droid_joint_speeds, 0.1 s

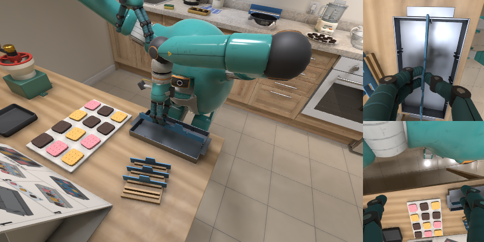R joints 156 78 -59 129 150 -104 9, 226 -158 264, 0 0 -100, 0 100 0, 126, tips 0 -75 146, 12 74 147, -12 74 147. L joints 144 57 -93 128 108 -80 102, 377 78 68, 11 10 -99, -99 -10 -12, 0, tips 0 8 144, 12 -7 146, -12 -7 146. Torso joints 364. Base. Camera 758 337 510, -65 -31 -69, -50 86 8

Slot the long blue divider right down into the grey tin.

[0.00, 0.00, 0.00, 0.00, 0.00, 0.00, 0.00, 0.00, 0.000, 0.000, 0.000, 0.000, 0.000, 0.000, 0.000, 0.000, 0.000, 0.00, 0.00, 0.00, 0.00, 0.00, 0.00, 0.00, 1.00, 0.000, 0.000, 0.000, 0.000, 0.000, 0.000, 0.000, 0.000, 0.000, 0.000, 0.000, 0.000, 0.00]
